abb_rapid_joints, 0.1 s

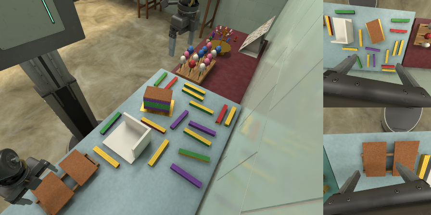R joints 86 39 -116 110 -64 -12 138, 447 -282 118, -1 0 -100, -34 94 1, 101. L joints 132 42 -129 102 -75 27 143, 513 370 412, 0 0 -100, 0 100 0, 110. Torso joints 920. Base. Camera 818 -109 741, -38 48 -79, 74 67 5
T_ROB_R: MoveAbsJ [85.8,39.4,-116.0,109.6,-63.6,-11.9,138.2], vmax, fine, tool0;
T_ROB_R: g_MoveTo 101.0;
T_ROB_L: MoveAbsJ [131.6,41.8,-129.3,101.7,-75.0,27.3,143.0], vmax, fine, tool0;
T_ROB_L: g_MoveTo 110.0;
Set_torso [919.9];
Set_base [0.0,0.0,0.0];

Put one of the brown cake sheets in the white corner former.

T_ROB_R: MoveAbsJ [82.1,39.5,-116.0,105.6,-61.1,-14.0,144.1], vmax, fine, tool0;
T_ROB_L: MoveAbsJ [131.7,41.9,-129.4,101.7,-75.1,27.3,142.9], vmax, fine, tool0;
